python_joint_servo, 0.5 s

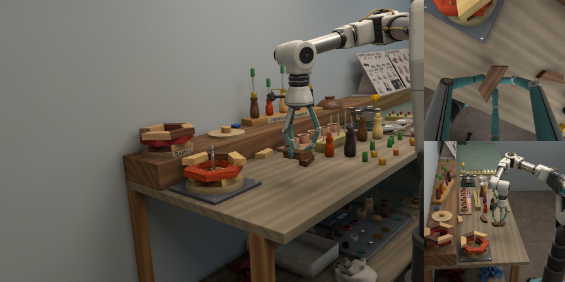R joints 103 57 -108 118 -91 79 -20, 422 -195 100, 5 -1 -100, -17 -99 0, 33, tips 0 -32 200, 15 11 198, -14 11 198. Torso joints 379. Base. Camera -88 832 403, 62 -75 -22, -78 -62 -7
arm.servo_j([1.806, 0.987, -1.890, 2.062, -1.588, 1.379, -0.341])
arm.gripper.move(0.033)
arm.move_thumb(0.000, -0.032, 0.200)
arm.move_index(0.015, 0.011, 0.198)
arm.move_middle(-0.014, 0.011, 0.198)
torso.move(0.379)
base.move(0.000, 0.000, 0.000)

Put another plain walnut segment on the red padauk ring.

arm.servo_j([1.806, 0.597, -1.837, 1.722, -1.465, 1.435, 0.661])
arm.gripper.move(0.018)
arm.move_thumb(0.000, -0.023, 0.197)
arm.move_index(0.012, 0.007, 0.196)
arm.move_middle(-0.011, 0.006, 0.196)
